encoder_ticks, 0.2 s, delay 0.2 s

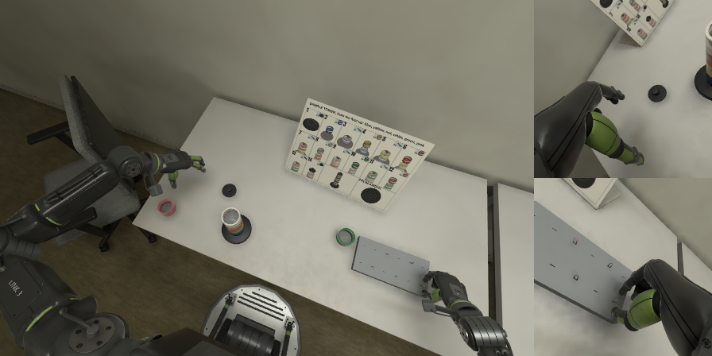R joints 4 85 -33 100 60 -28 30, 419 -475 43, -1 1 -100, 100 -2 -1, 11, tips 15 28 124, 15 65 125, 7 43 74, -10 40 66, -21 39 59. L joints 42 79 -48 105 87 -51 -11, 461 363 158, 0 1 -100, -85 52 0, 94, tips 15 8 124, 24 -101 126, 7 -101 125, -10 -41 66, -21 -39 59. Torso joints 459. Base. Camera 224 -10 877, 41 15 -90, 35 -94 0
2093,3012,1671,3185,2729,1730,2384,11,15,28,124,15,65,125,7,43,74,-10,40,66,-21,39,59,2528,2944,1505,3244,3033,1472,1928,94,15,8,124,24,-101,126,7,-101,125,-10,-41,66,-21,-39,59,459,0,0,2048

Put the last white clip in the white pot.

2093,3004,1672,3182,2713,1726,2392,11,15,28,124,15,65,125,7,43,73,-10,40,66,-21,39,59,2528,2944,1505,3243,3033,1471,1928,94,15,8,125,23,-100,126,7,-102,125,-10,-41,65,-21,-38,59,459,0,0,2048
